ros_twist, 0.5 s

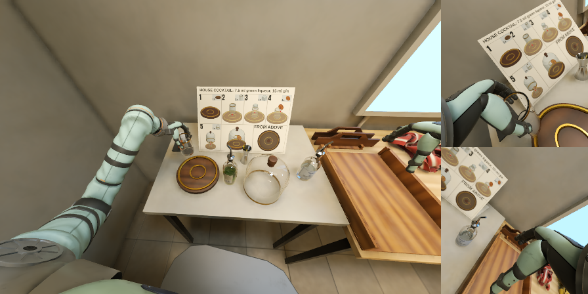R 444 -361 273, 0 0 -100, 100 0 0, 81, tips 13 -10 103, 18 89 104, 3 90 105. L 497 258 139, 0 -31 -95, -100 2 -1, 51, tips 13 -7 105, 17 -70 105, 3 -71 105. Base. Head 13 43. Camera 119 18 565, 65 16 -74, 22 -98 -2

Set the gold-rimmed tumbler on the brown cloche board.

right_twist: {linear: {x: 0.000, y: 0.000, z: 0.000}, angular: {x: 0.00, y: 0.00, z: 0.00}}
right_gripper: {position: 0.081}
right_thumb: {thumb_x: 0.000, thumb_y: 0.000, thumb_z: 0.000}
right_index: {index_x: 0.000, index_y: 0.000, index_z: 0.000}
right_middle: {middle_x: 0.000, middle_y: 0.000, middle_z: 0.000}
left_twist: {linear: {x: -0.109, y: -0.105, z: -0.057}, angular: {x: 0.01, y: 0.00, z: -0.41}}
left_gripper: {position: 0.036}
left_thumb: {thumb_x: 0.000, thumb_y: 0.000, thumb_z: 0.000}
left_index: {index_x: 0.000, index_y: 0.000, index_z: 0.000}
left_middle: {middle_x: 0.000, middle_y: 0.000, middle_z: 0.000}
cmd_vel: {linear: {x: 0.000, y: 0.000}, angular: {z: 0.000}}
head: {pan: 0.00, tilt: 0.00}
